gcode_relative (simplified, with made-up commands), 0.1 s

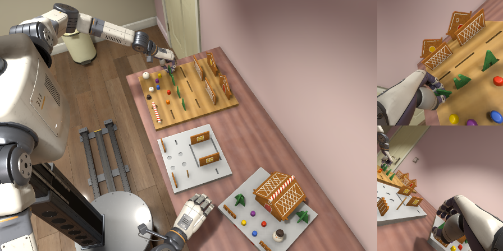R 490 -228 111, 46 49 -74, 52 53 67, 30, tips 15 24 124, 21 69 126, 4 69 125, -12 70 122, -27 72 109. L 473 518 45, 1 0 -100, -99 -11 -1, 1, tips 16 -40 124, 22 -57 125, 5 -56 124, -10 -40 66, -22 -39 59. Base. Camera 463 -589 1070, 4 59 -81, 98 -16 -7

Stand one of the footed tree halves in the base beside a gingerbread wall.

T1 G91 G1 X0.0 Y0.0 Z0.0 A0.0 B0.0 C0.0 S30.2
T2 G91 G1 X0.0 Y-0.2 Z7.5 A0.0 B0.0 C0.0 S0.0
